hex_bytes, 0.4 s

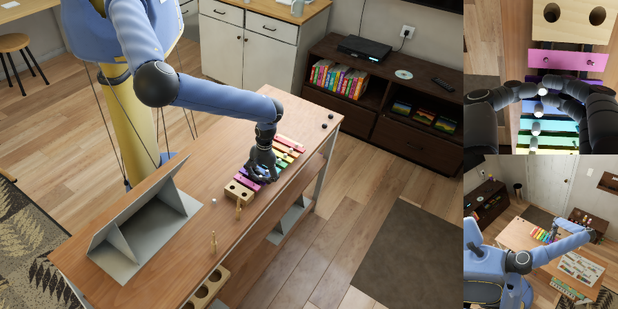R 127 1083 973, 0 100 -1, -79 0 61, 5, tips 0 -16 159, 15 11 160, -15 11 160. Base. Camera 1131, 0 70 72, 100 -1 0

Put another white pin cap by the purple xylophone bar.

8058017CA800800800E0C8007A280380087180380087980B800800800
